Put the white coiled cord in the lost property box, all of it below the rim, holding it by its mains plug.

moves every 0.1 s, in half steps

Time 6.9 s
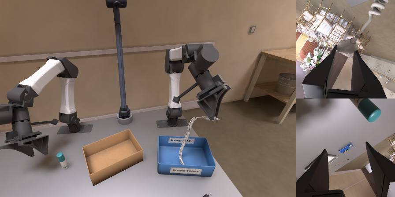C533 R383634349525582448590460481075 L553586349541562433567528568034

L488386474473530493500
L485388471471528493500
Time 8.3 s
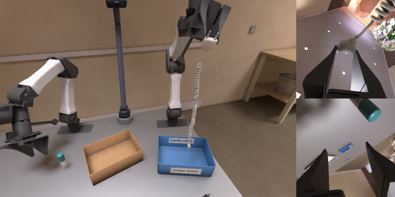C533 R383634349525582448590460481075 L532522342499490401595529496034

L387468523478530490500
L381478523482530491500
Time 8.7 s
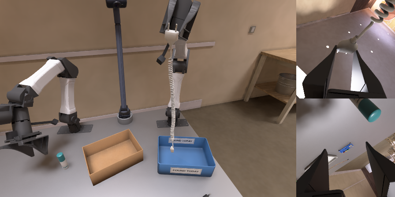C533 R383634349525582448590460481075 L508519346476481405593522472034

L385492522487528493500
L385494522489530493500
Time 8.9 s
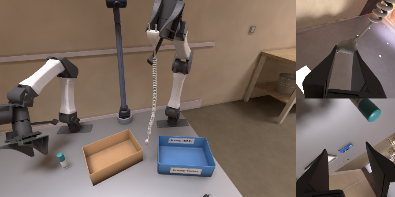C533 R383634349525582448590460481075 L496519348465479409590518461034

L383496520489530493500
L384498518489528493500
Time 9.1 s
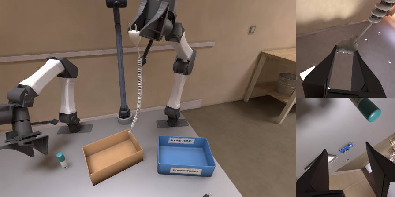C533 R383634349525582448590460481075 L484519350454478414586514451034

L384498518489528493500
L385498520491528494500
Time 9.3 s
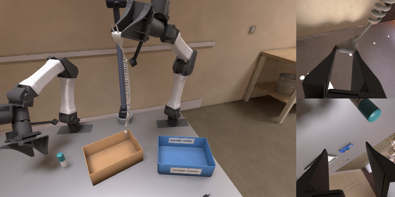C533 R383634349525582448590460481075 L472520352445478420581510442034

L394496518491528496500
L404492519491526496500
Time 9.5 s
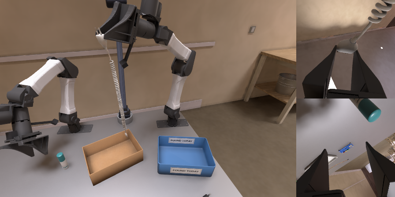C533 R383634349525582448590460481075 L461522354437478426575507434034

L417490516492524498500
L425490518492522498500
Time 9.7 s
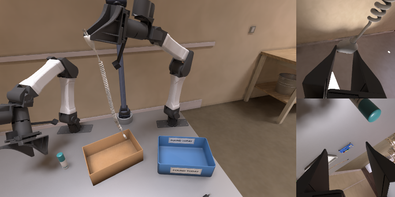C533 R383634349525582448590460481075 L453522355430479431569504428034

L436492515492518498500
L445490513494514500500
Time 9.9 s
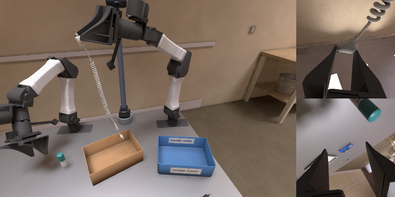C533 R383634349525582448590460481075 L446523356426479436565502424034

L456490511494512500500
L466490510496510501500
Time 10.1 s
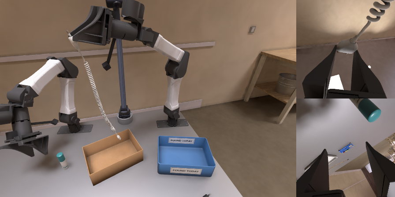C533 R383634349525582448590460481075 L441523357423480439562501422034

L482488508
L493486504495504503500
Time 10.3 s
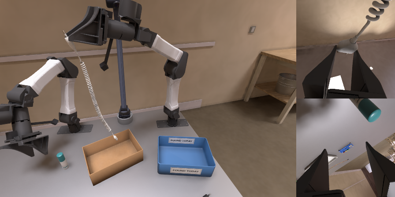C533 R383634349525582448590460481075 L439523357422480440561501420034

hold
L499488506
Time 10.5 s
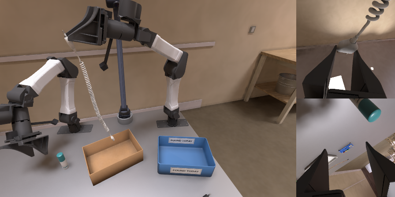C533 R383634349525582448590460481075 L439523357422480441560500420034

L499488506
hold
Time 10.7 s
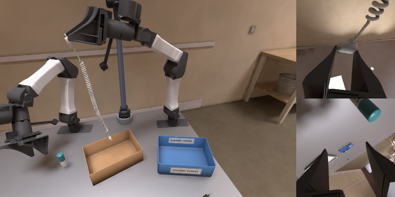C533 R383634349525582448590460481075 L439523358422479441560500420034

hold
L483518502503504497500
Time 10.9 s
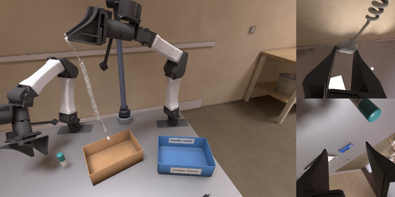C533 R383634349525582448590460481075 L439523358422479441560500420034

L467548502507508487500
L460578502514510477500
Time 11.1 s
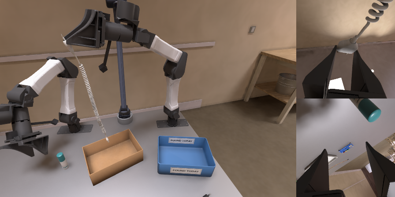C533 R383634349525582448590460481075 L436527358420484442558500419034

L461592507518512471500
L470594513520514470500
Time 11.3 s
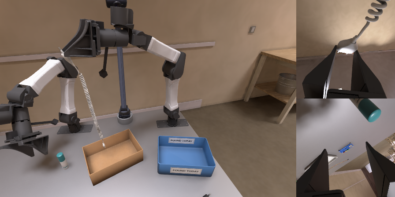C533 R383634349525582448590460481075 L432537358417496445555499417034

L480586520518514470500
L494580525518514470500
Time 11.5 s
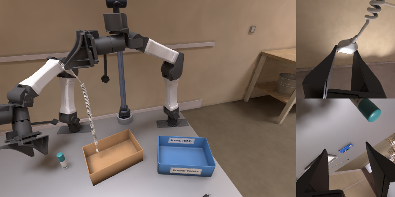C533 R383634349525582448590460481075 L430547360415510449551499414034

L501576529516514471500
L507576531516514471500
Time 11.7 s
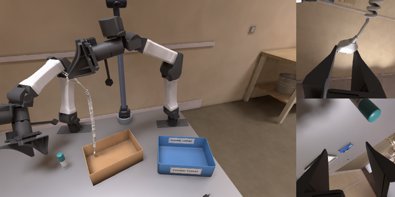C533 R383634349525582448590460481075 L431555362414523454547499412034

L509578531516514469500
L511586528517514467500
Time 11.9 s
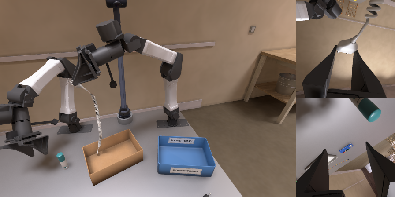C533 R383634349525582448590460481075 L432563366416535459543499410034

L514588524515516467500
L517586523515516467500
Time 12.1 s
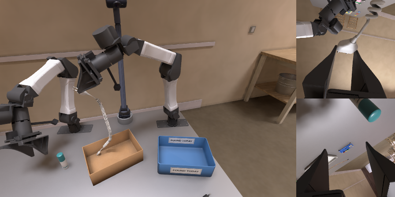C533 R383634349525582448590460481075 L434572367419547465539498408034

L518588525515516467500
L524590520513514466500
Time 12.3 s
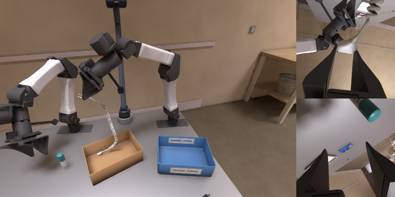C533 R383634349525582448590460481075 L436581370423558472533499406034

L527594515511514466500
L529600509509514465500
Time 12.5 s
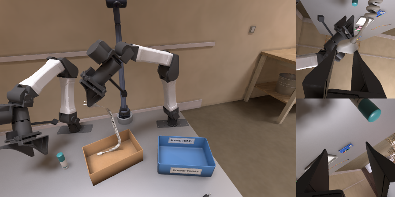C533 R383634349525582448590460481075 L439590372430568478529498404034

L529606501507514465500
L524612488503512466500
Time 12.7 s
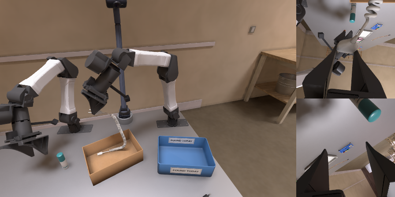C533 R383634349525582448590460481075 L442600372438576482524497403034

L519614476495510470500
L514610462488506474500
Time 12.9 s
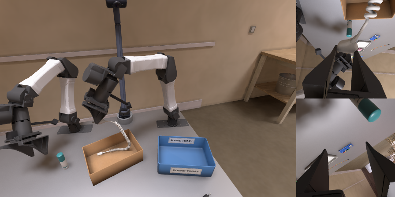C533 R383634349525582448590460481075 L443612370446583483520493402034

L508604453483504479500
L502598445482502483500
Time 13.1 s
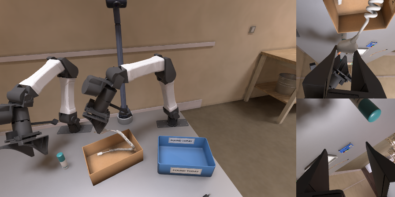C533 R383634349525582448590460481075 L444622366452585479518486403034

L499598446481502485500
L497596454485500488500
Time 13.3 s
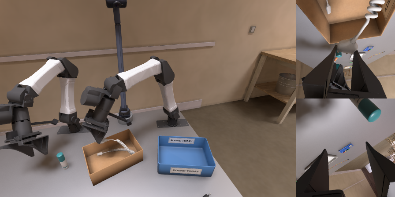C533 R383634349525582448590460481075 L444631360456586474516479404034

L497598464488500489500
L494592476494500492500
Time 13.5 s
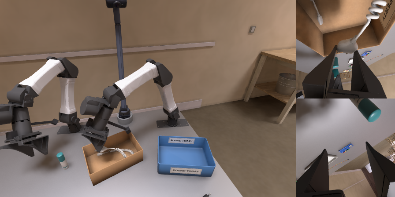C533 R383634349525582448590460481075 L443638357458586471516475404034

L493584486
L497574489
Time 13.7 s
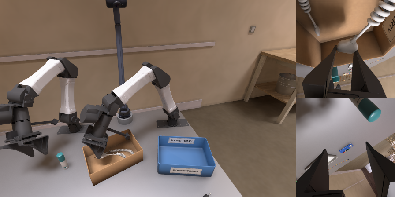C533 R383634349525582448590460481075 L442649356460586470515474405034

L501562490498500500500
L502538492
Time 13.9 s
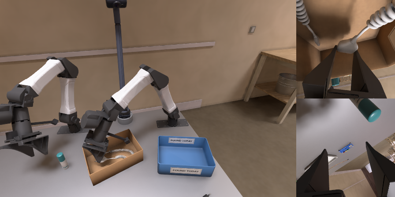C533 R383634349525582448590460481075 L441655355459586470515473405034

L503518495499500498500
hold
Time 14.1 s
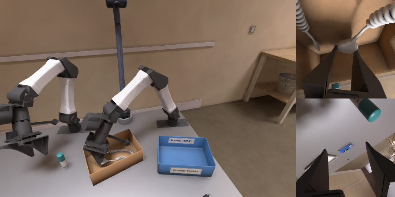C533 R383634349525582448590460481075 L441656355460586469515473405034

hold
hold
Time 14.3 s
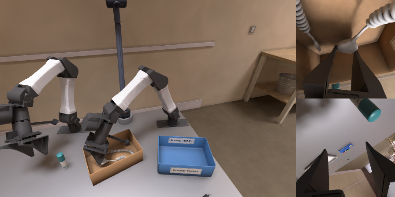C533 R383634349525582448590460481075 L441656355460586469515473405034

hold
hold
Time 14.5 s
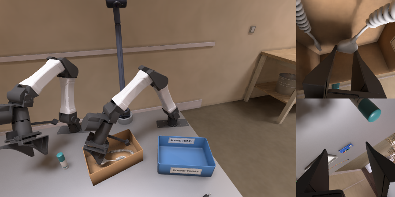C533 R383634349525582448590460481075 L441656355460586469515473405034

L503502497499500498516
L503498497
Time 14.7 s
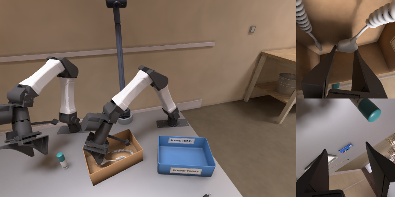C533 R383634349525582448590460481075 L441656355460586469514473405048

L506482493
L504460493
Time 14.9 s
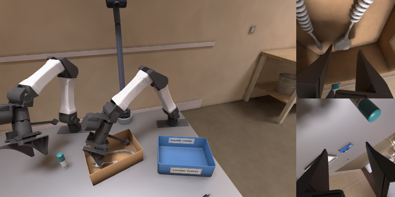C533 R383634349525582448590460481075 L442655355460587470514473405050

L501432496
L501408496498498501500
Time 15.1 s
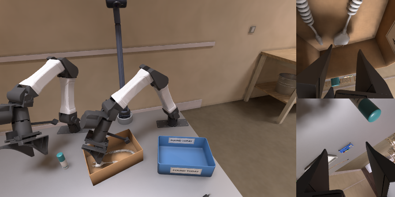C533 R383634349525582448590460481075 L442651355461587470514474405050

L505392495499496504500
L510388502505494505500
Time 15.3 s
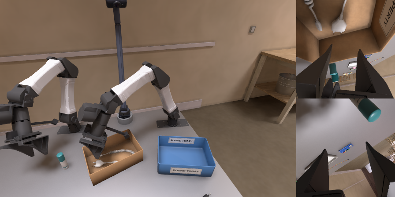C533 R383634349525582448590460481075 L442641355460587470515474405050

L521396516512488509500
L530410526519482513500
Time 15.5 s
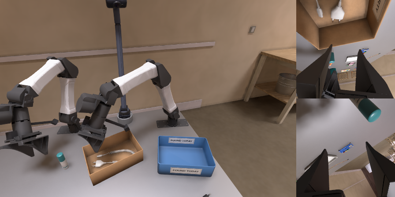C533 R383634349525582448590460481075 L443631356459587472519478404050

L537426532523480514500
L535436532523480516500
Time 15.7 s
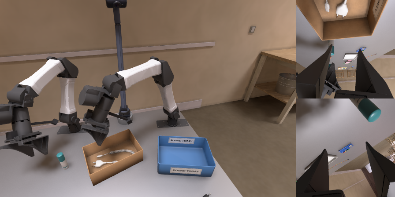C533 R383634349525582448590460481075 L447624359457587476526486405050

L532450529521482516500
L525460525515486512500
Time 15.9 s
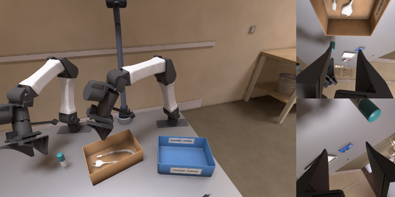C533 R383634349525582448590460481075 L450619361454587480533495406050

L515474514508492508500
hold
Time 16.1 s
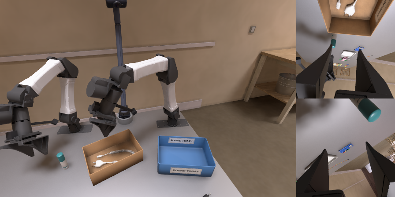C533 R383634349525582448590460481075 L452617363453586481536499407050

hold
hold
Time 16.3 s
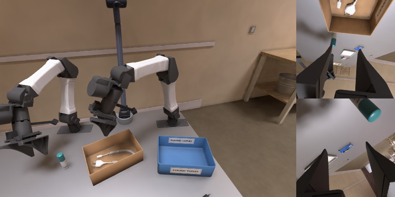C533 R383634349525582448590460481075 L452616363452586481536499407050

hold
hold
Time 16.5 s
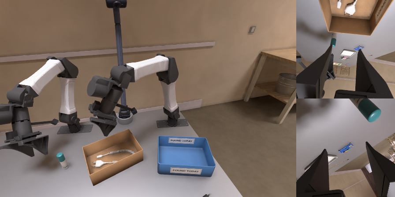C533 R383634349525582448590460481075 L452616363452586481536499407050

hold
hold
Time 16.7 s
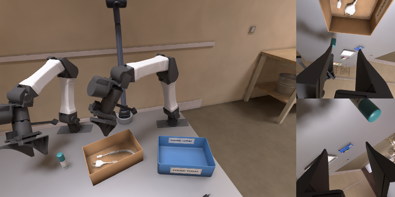C533 R383634349525582448590460481075 L452616363452586481536499407050

hold
hold
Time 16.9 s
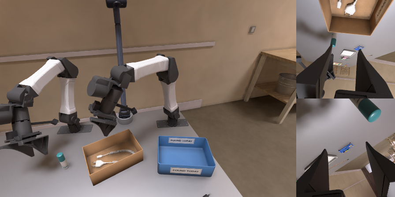C533 R383634349525582448590460481075 L452616363452586481536499407050

hold
hold
